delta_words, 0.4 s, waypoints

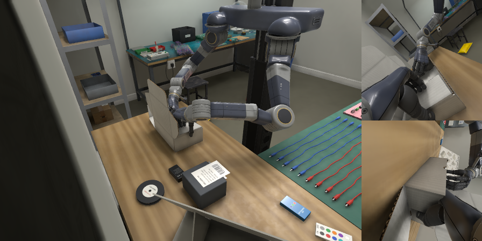R -132 603 948, -70 59 -40, 52 4 -85, 0, tips 16 40 124, 21 52 126, 5 50 124, -12 48 122, -27 48 109. L -22 547 809, -14 96 24, 46 28 -85, 52, tips 16 9 123, 21 -58 126, 4 -58 125, -13 -59 122, -29 -65 111. Base. Camera 637, -4 54 84, 100 7 0

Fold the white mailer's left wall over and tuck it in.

R left 1 down 4 away 1 tipnear 1 tipleft 1t501540477i497472485m500492496r501496498l500500500 L right 7 down 33 near 6 tipnear 12 cw 5 tipright 1 close 1t500499501i500500499m500500501r500500500l501504498 B500500500
